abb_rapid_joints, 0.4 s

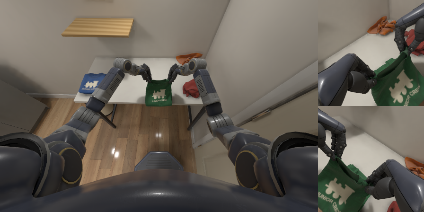R joints 16 43 -33 70 40 -70 4, 616 -75 151, -11 32 -94, 95 30 -1, 0, tips 15 36 125, 23 51 126, 3 50 126, -12 47 122, -28 88 110. L joints 25 50 -54 69 52 -62 12, 616 61 152, -11 -32 -94, -95 32 0, 0, tips 15 -39 124, 21 -51 126, 3 -48 125, -13 -47 122, -28 -49 109. Torso joints 631. Base. Head 0 60. Camera 102 0 695, 50 0 -87, 0 -100 0
T_ROB_R: MoveAbsJ [15.9,42.8,-32.5,70.0,40.0,-69.6,4.4], vmax, fine, tool0;
T_ROB_R: g_MoveTo 0.0;
T_ROB_R: Set_thumb [14.9,36.4,125.3];
T_ROB_R: Set_index [22.9,50.5,125.8];
T_ROB_R: Set_middle [3.3,49.9,125.6];
T_ROB_R: Set_ring [-12.4,46.7,121.7];
T_ROB_R: Set_little [-27.9,88.2,109.6];
T_ROB_L: MoveAbsJ [24.5,50.2,-54.3,69.4,51.7,-61.8,12.4], vmax, fine, tool0;
T_ROB_L: g_MoveTo 0.0;
T_ROB_L: Set_thumb [15.3,-39.2,124.1];
T_ROB_L: Set_index [21.5,-50.7,125.8];
T_ROB_L: Set_middle [2.7,-48.3,125.5];
T_ROB_L: Set_ring [-12.6,-47.0,121.8];
T_ROB_L: Set_little [-28.0,-48.6,109.4];
Set_torso [630.8];
Set_base [0.0,0.0,0.0];
Set_head [-0.1,59.9];

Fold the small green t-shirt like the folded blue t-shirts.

T_ROB_R: MoveAbsJ [12.3,45.3,-32.4,57.9,38.4,-60.2,2.6], vmax, fine, tool0;
T_ROB_R: g_MoveTo 0.4;
T_ROB_R: Set_thumb [19.1,68.6,109.9];
T_ROB_R: Set_index [18.4,31.9,117.1];
T_ROB_R: Set_middle [4.7,40.8,120.8];
T_ROB_R: Set_ring [-12.5,47.7,121.7];
T_ROB_R: Set_little [-27.7,89.2,109.6];
T_ROB_L: MoveAbsJ [18.7,52.2,-55.1,56.9,50.7,-52.9,11.3], vmax, fine, tool0;
T_ROB_L: Set_thumb [18.3,-67.6,110.7];
T_ROB_L: Set_index [18.7,-33.2,117.7];
T_ROB_L: Set_middle [4.7,-39.5,120.6];
T_ROB_L: Set_ring [-12.6,-47.7,121.8];
T_ROB_L: Set_little [-27.9,-49.4,109.4];
Set_head [-0.2,59.8];
